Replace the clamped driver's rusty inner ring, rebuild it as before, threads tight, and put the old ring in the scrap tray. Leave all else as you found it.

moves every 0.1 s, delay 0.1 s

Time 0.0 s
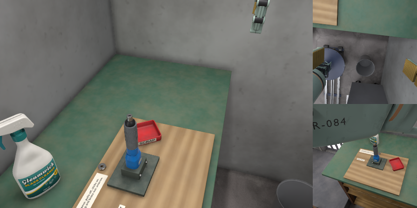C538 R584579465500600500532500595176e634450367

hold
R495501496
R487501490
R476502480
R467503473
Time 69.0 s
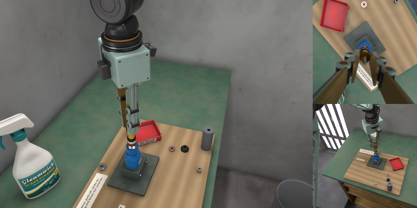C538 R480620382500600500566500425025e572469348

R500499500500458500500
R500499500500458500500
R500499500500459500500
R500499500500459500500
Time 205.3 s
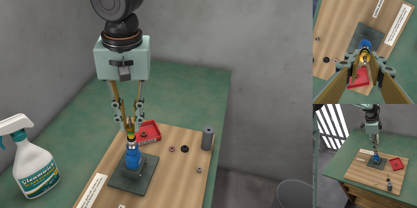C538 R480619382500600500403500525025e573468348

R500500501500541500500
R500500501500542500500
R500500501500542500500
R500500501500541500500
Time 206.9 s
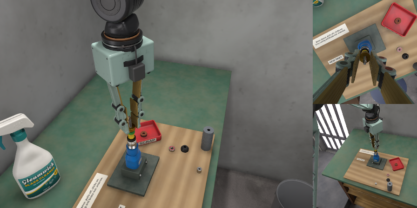C538 R480619382500600500586500550025e572468348

R500501500500541500500
R500501500499542500500
R500501500500542500500
R500501500500541500500
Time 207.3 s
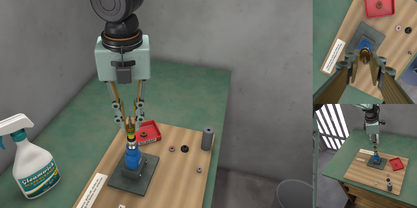C538 R480619382500600500600500491025e572469348

R500501500500541500500
R500501500500541500500
R500501500500541501500
R500501500500541501500
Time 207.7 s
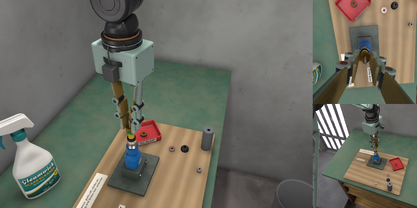C538 R480619382500600501577500436025e572469348

R500501500500541500500
R500501500500541500500
R500501500500542500500
R500501500500542500500
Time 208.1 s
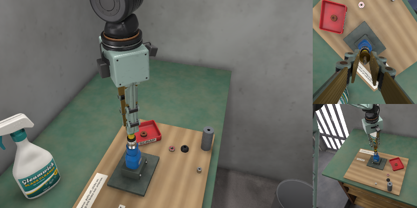C538 R480619382500600500519500402025e572469348

R499501500500538500500
R500501500500524500500
R500501500500509500500
hold
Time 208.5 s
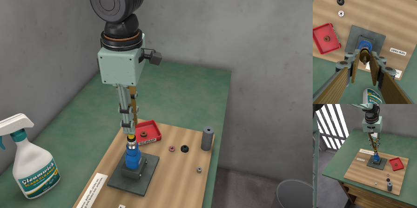C538 R480619382500600500482500402025e572469348

hold
R500501500500499500511
R500501500500496500500
R500501500500482500500
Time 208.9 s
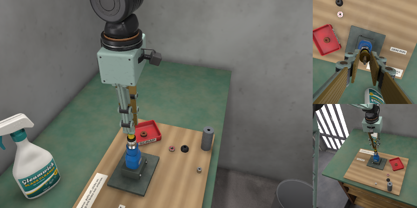C538 R480619382500600500487500401029e572469348

R500500500500467500500
R500499500500459500500
R500499500500458500500
R499500500500459500500
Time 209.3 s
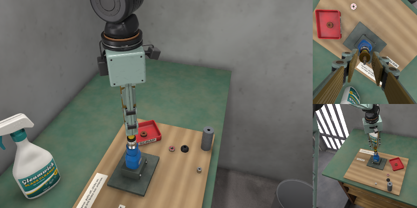C538 R480619382500600500544500410036e572469348

R500500500500459500500
R500500500500459500500
R500500500500459500500
R500500500500459500500
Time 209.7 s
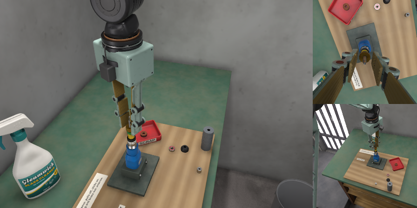C538 R480619382500600500583500445036e572469348

R500500500500459500500
R500500501500459500500
R500500501500459500500
R500500500500459500500
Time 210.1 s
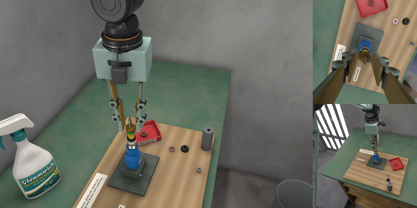C538 R480619382500600500600500502036e572468348

R500500499500459500500
R500500500500459500500
R500500500500459500500
R500500500500459500500
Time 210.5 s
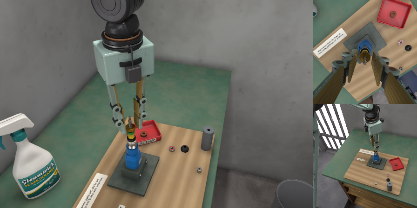C538 R480619382500600500581500559036e573468348

R500500500500459500500
R500500500500459500500
R500500500500459500500
R500500500500459500500
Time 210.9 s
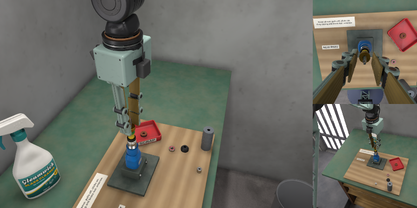C538 R480619382500600500526500597036e573468348

R500500500500459500500
R500500500500459500500
R500500500500459500500
R500500500500459500500
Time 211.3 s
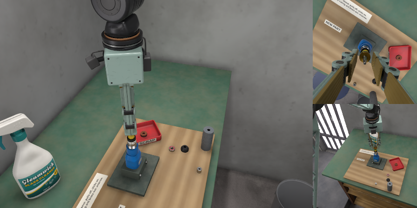C538 R480619382500600499466501594036e572469349

R500499500501459500500
R500499500501459500500
R500500500500459500500
R500501500500459500500
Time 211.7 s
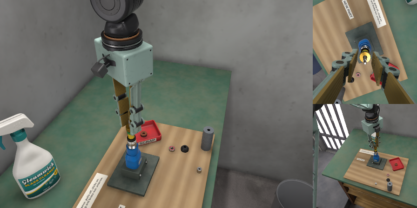C538 R480619382500600500423500564036e572469348

R500500500500459500500
R500499500500459500500
R500500501500459500500
R500500500500459500500
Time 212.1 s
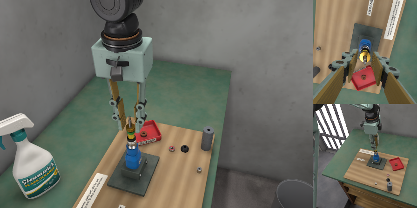C538 R480619382500600500400500509036e572469348

R500500500500459500500
R500500500500459500500
R500500500500459500500
R500500500500459500500
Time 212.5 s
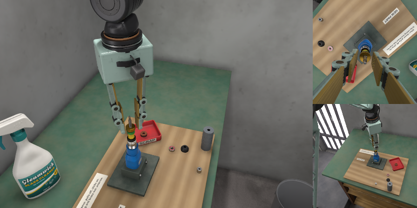C538 R480619382500600500413500450036e572469348

R500500500500459500500
R500500500500462500500
R500500500500476500500
R500500500500491500500
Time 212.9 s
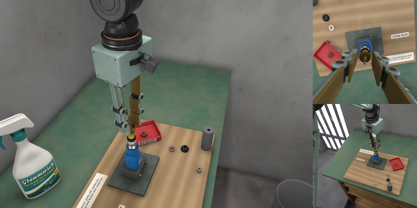C538 R480619382500600500448500414036e572469348

hold
R500500500500500500500
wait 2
R500500500500501500487
R500500500500504500500
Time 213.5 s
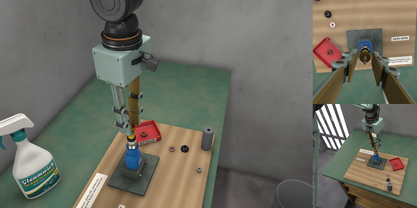C538 R480619382500600500449500414036e572469348

R500500500500518500500
R500500500500533500500
R500500500500540500500
R500500500500541500500
